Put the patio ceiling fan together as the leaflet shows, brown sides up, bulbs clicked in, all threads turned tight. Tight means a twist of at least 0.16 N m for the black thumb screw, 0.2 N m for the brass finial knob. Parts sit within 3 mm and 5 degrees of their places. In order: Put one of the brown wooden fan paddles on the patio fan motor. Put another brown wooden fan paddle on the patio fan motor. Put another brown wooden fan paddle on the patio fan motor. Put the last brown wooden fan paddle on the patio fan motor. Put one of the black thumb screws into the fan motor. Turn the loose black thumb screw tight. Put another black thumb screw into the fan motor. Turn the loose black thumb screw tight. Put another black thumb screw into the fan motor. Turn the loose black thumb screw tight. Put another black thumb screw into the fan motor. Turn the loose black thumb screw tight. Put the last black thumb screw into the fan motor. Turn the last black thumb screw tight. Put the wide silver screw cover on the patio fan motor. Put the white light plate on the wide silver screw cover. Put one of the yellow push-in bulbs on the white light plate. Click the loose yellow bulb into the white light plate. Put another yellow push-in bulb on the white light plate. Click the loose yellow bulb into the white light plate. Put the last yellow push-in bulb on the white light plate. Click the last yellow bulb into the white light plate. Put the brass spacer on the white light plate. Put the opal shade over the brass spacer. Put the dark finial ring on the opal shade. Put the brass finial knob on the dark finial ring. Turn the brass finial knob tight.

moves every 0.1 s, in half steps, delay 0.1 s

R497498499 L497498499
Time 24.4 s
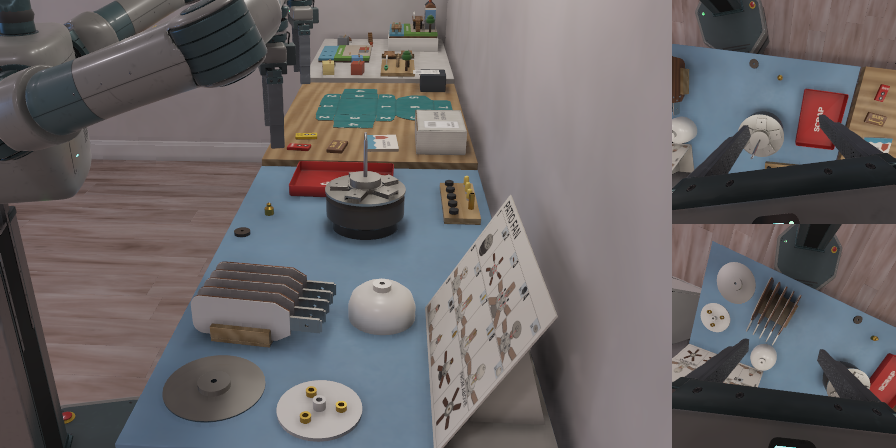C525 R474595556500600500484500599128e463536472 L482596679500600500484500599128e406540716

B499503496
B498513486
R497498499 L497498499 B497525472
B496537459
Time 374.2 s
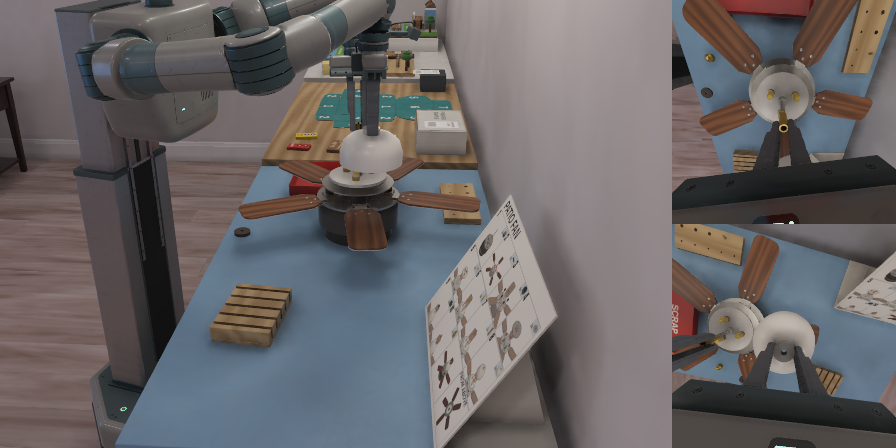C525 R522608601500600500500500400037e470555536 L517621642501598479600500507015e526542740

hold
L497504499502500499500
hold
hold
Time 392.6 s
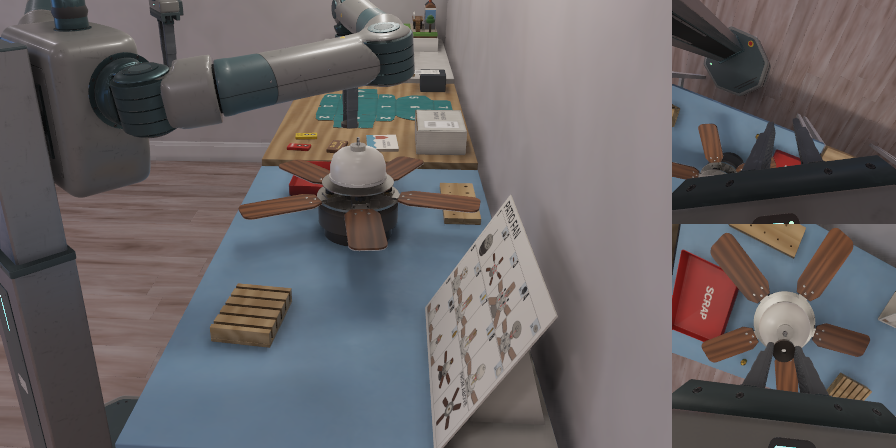C525 R512617643500600500516500401038e525558559 L396593693500600500457500590034e317533723

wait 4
R496500497
hold
hold
hold
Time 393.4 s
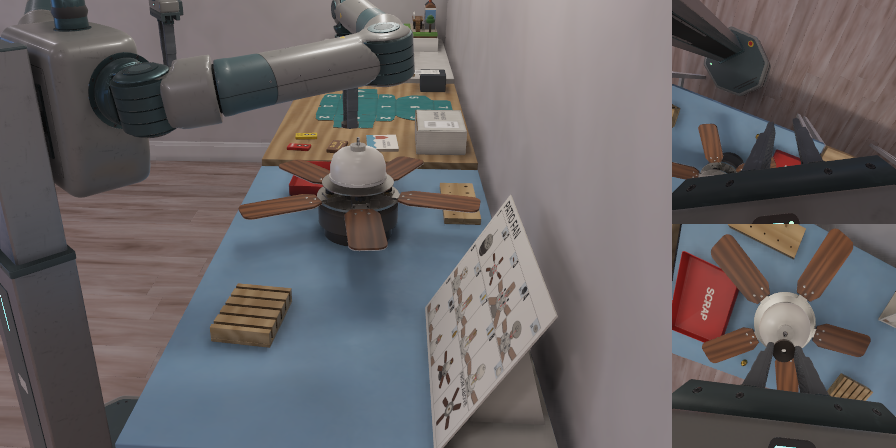C525 R512617643500600500516500401038e525558559 L396593693500600500457500590034e317533723

R515502499 L514518493500492500500
R530506503 L532542487500484500500
R532514503 L556574478500474500500
R523522502 L573596472500464500505e594500516
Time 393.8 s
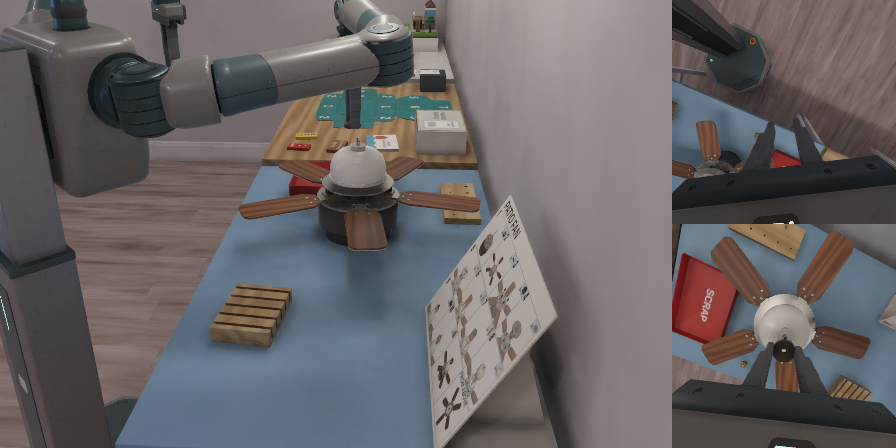C525 R515618644500600500516500401038e525559559 L399597692500600500452500588034e320533724

R511526499 L587612468500458500500e616504516
R505528497 L590620466502456499504e628508513
R500528496 L591622464501456497500e635520509
R498528496 L591622464501454497503e638532506
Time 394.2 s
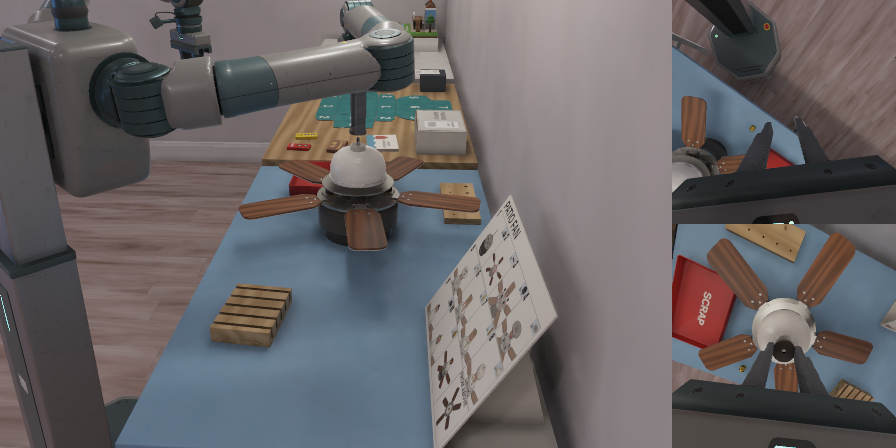C525 R517622644500600500516500401038e525561559 L413615688499600500433499575043e337533727

R498520496 L594622465501454497500e640544502
L594624465499454498503e640552496
R499502498 L594624465499454498500e637558491
L593624467501454497500e634564483
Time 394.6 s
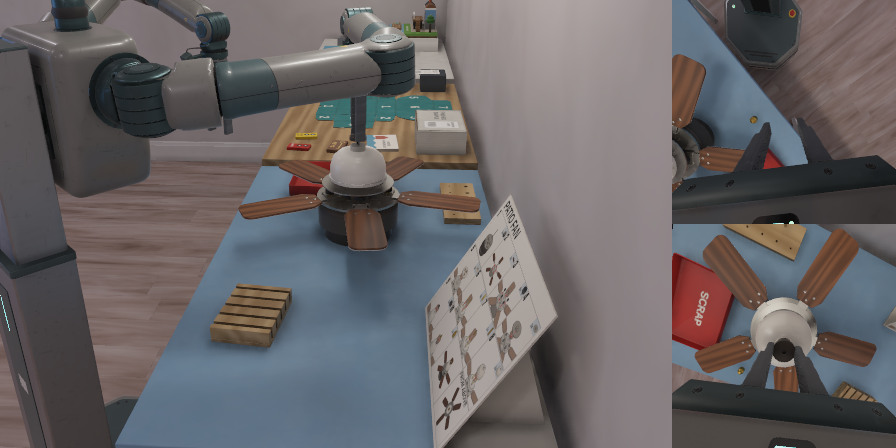C525 R517626644500600500516500401038e526563559 L428635683499600500417499555049e360538727

L593624467501454497500
L593624467501454497500
L593622467501454497500
L589616469501456497500
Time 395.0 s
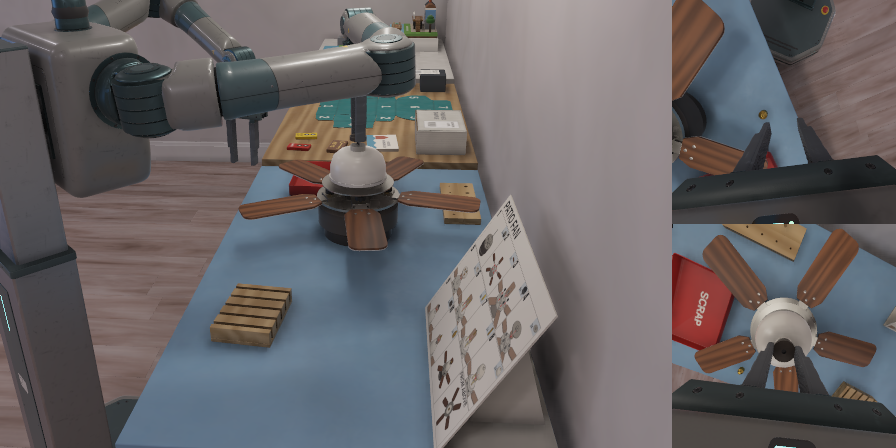C525 R517626644500600500516500401038e526563559 L444656678499600500405499532049e381549724

L574598474501464497500e586574466
L554574479501472497500
L532542487
L514520493
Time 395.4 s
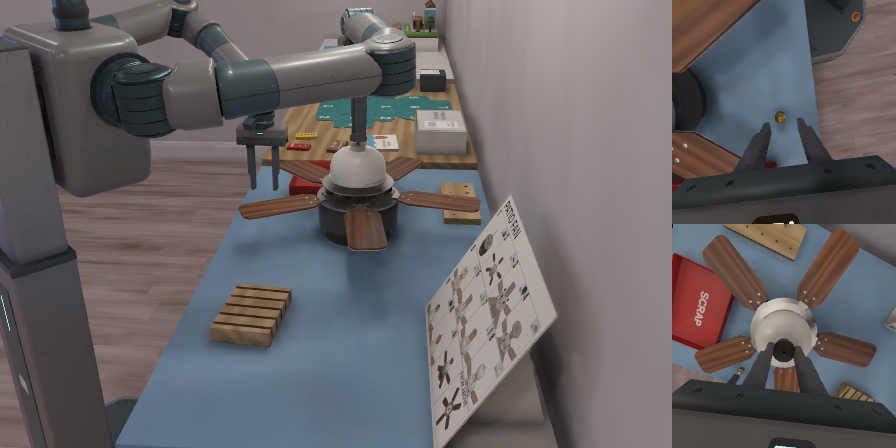C525 R517626644500600500516500401038e526563559 L456671674499600500401499512049e396561719

hold
hold
R497498499
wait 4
L496498502
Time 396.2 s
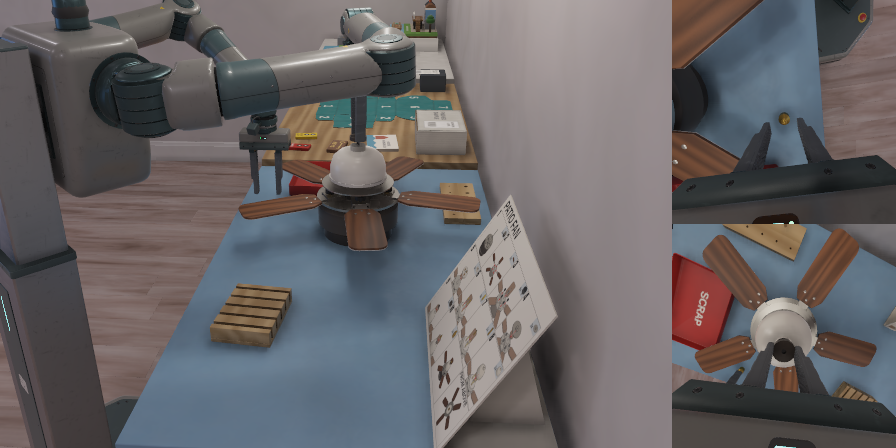C525 R517626644500600500516500401038e526563559 L457673673500600500401499510049e399564718

hold
hold
hold
R497504499 L499520503
R497512499 L499542503499498498500
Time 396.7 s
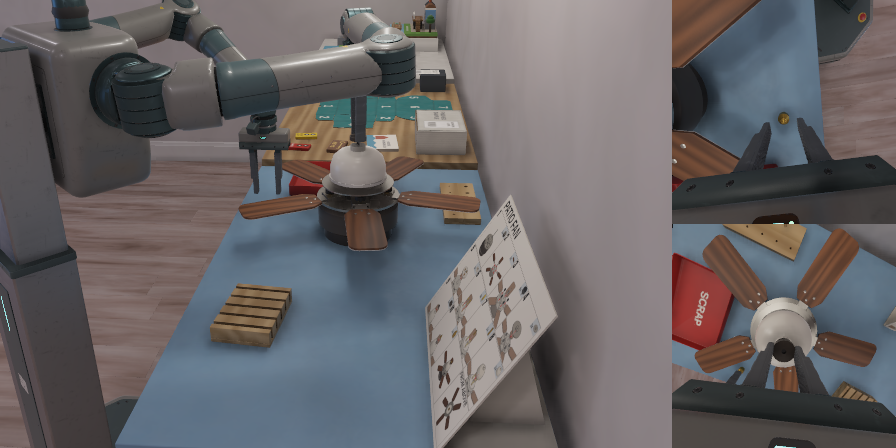C525 R517626644500600500516500401038e526563559 L457673674500600500401500510049e398563718

R497518499 L497562504
R497518499 L499568503
R497512499 L498560501
R497506499500500500528 L497548499
